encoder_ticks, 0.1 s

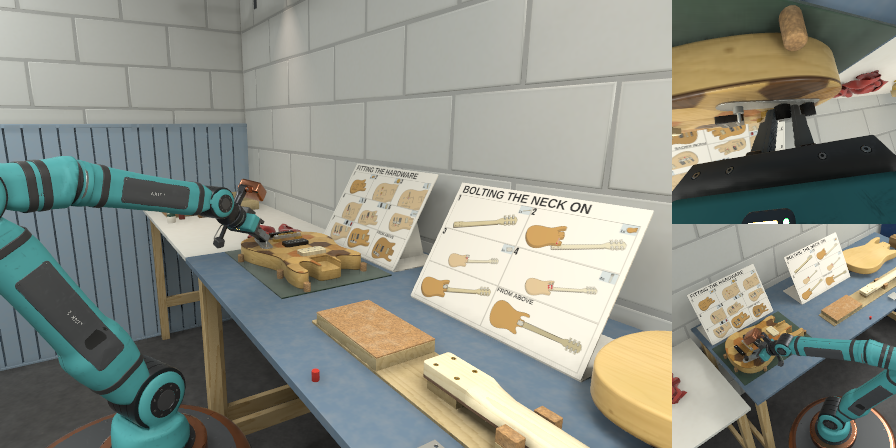R joints -18 -34 139 0 22 0, 464 130 71, 77 25 -59, -31 95 0, 21. Camera -194 -1032 405, 62 76 -22, 77 -63 0
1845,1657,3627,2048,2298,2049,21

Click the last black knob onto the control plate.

1846,1657,3628,2050,2297,2047,31
